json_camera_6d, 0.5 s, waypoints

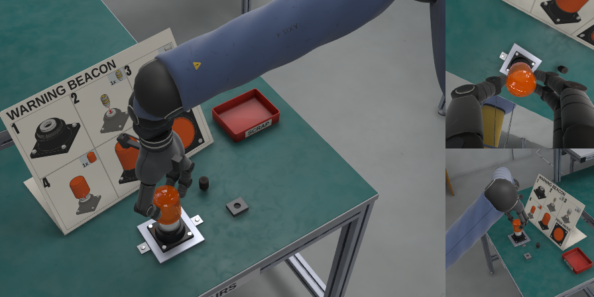R -115 102 1170, 1 66 76, 50 -66 56, 47, tips 0 -35 176, 15 35 178, -15 35 178. Camera 1080, -1 -66 -75
{"arm": {"position": [-0.115, 0.102, 1.170], "rotation": [-0.865, -0.372, 0.336, 0.501, -0.657, 0.563], "gripper": 0.047, "thumb": [0.000, -0.035, 0.176], "index": [0.015, 0.035, 0.178], "middle": [-0.015, 0.035, 0.178]}}

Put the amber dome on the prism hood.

{"arm": {"position": [-0.115, 0.123, 1.194], "rotation": [-0.869, -0.367, 0.331, 0.495, -0.659, 0.566], "gripper": 0.032, "thumb": [0.000, -0.006, 0.165], "index": [0.015, 0.012, 0.172], "middle": [-0.015, 0.011, 0.171]}}
